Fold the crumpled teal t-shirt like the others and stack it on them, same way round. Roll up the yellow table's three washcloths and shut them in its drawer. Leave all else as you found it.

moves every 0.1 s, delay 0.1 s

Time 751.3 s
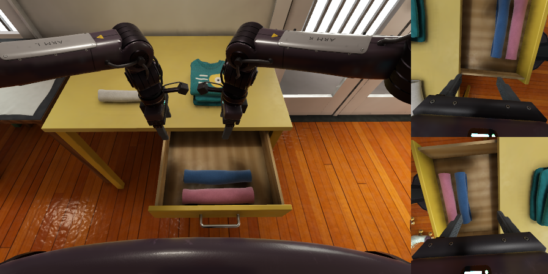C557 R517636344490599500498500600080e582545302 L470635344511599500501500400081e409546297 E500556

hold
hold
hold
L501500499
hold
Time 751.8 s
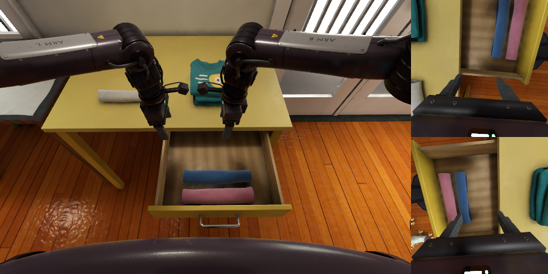C557 R517636344489599500498500600080e582545303 L470636344510599500502500400081e409546297 E500556

hold
hold
B501502500
B506507500
B512515500
B518523500
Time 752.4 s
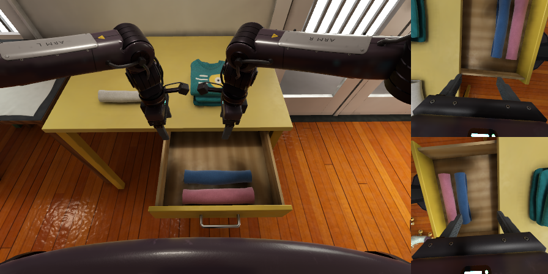C556 R517635345489599500498500600080e581545303 L470635344510599501502500400081e408546297 E500556

B524530501
B529536501
B533541501
B537546501
B539549501
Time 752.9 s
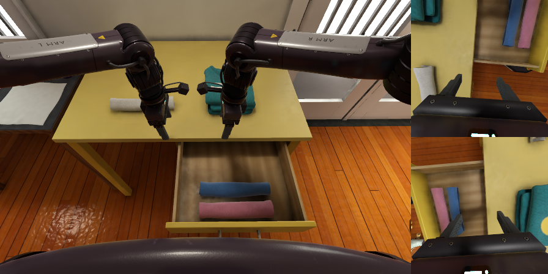C557 R517636345489599500498500600080e581545303 L470636344510599500502500400081e409546297 E500556

B541551501
B542552501
B542552501
B540550501
B538548501
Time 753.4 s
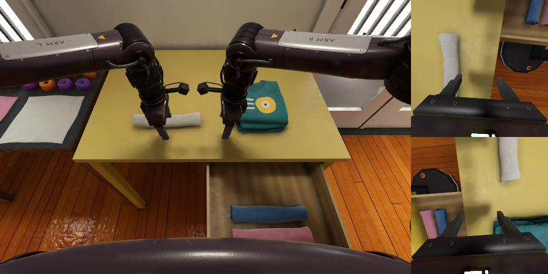C557 R517636344489599500498500600080e582545302 L470636344510599500502500400081e409546297 E500556

B535544501
B531539501
B527533501
B522527501
B516520501
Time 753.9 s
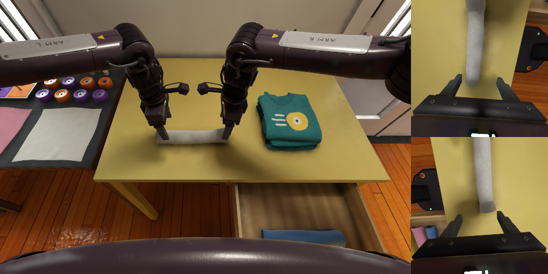C557 R518636344490599500498500600080e582545303 L470636343511599500502500400081e409546297 E500556

B510513500
hold
hold
hold
hold
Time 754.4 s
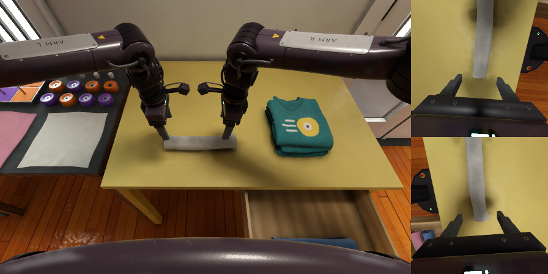C557 R517635344489599500498500600080e582545302 L470635343510599500501500400081e409546297 E500556

hold
R499500500
hold
hold
hold
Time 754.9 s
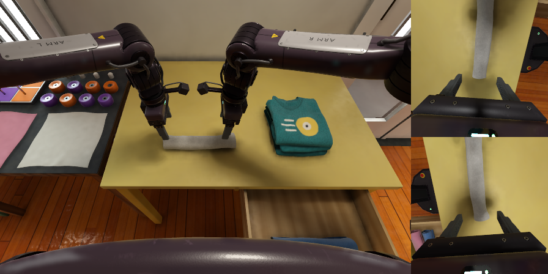C557 R517636344490599500498500600080e582545302 L470636344510599500502500400081e409546296 E500556

hold
R503516499 L502516497
R505532499500501500500 L504531496500501500500
R504531500499501500500 L503530497499501500500
R502520500498501500497 L501520499498500500497
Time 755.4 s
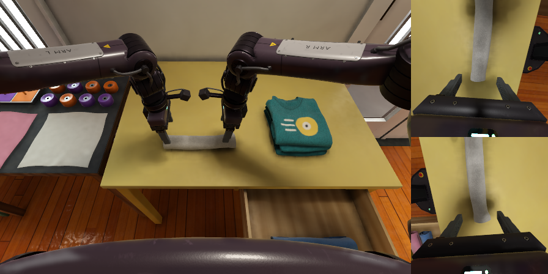C557 R518644344490599499499501600080e581551303 L471644343510599500501500400081e411551298 E500556

R501516498498500500500 L501516498498500500500
R501514498 L501514498498500500500
R501508498499500500500 L501508499
R501502499
hold
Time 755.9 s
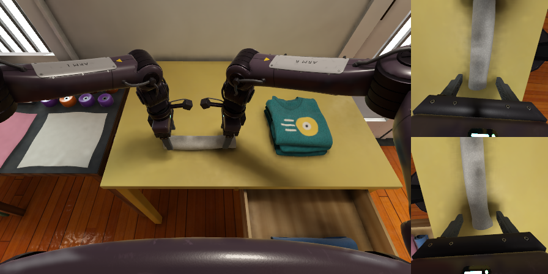C557 R519652344489599496499504600077e579554304 L471652343510599496501496400078e413554299 E500556

hold
hold
hold
R501511498 L500511498
R501522498499500500497 L500522498499500500496
R501524498 L500524498
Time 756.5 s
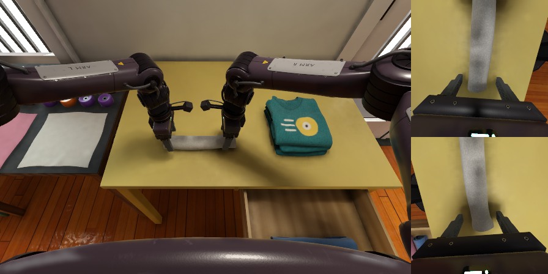C557 R519655344490599496499504600077e579555304 L471655343510599496501496400078e413555299 E500556

R500518499 L500518499
R500510499500500500500 L500510499
hold
hold
R500499499500500500493 L500499499500500500493
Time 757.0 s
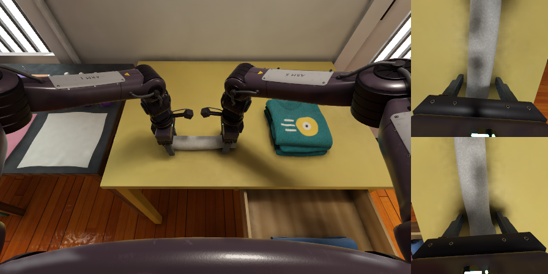C557 R519662344490599495499505600074e577560304 L471662342510599495501495400074e415560300 E500556

hold
hold
R501499499500500500493 L501499499500500500493
hold
R500498499501500500492 L500498499500500500492
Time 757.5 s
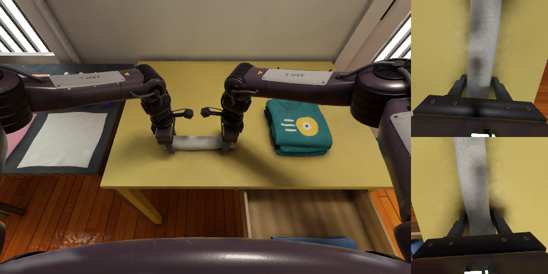C557 R519662344490599495499505600060e577560304 L471662343510599495501495400060e416560300 E500556

hold
R500498499501500500490 L500498499501500500490
R501498499501500500490 L500498499502500500490
R501498499501500500490 L500497499502500500490
R500498499502500500490 L500497499502500500490e501496501
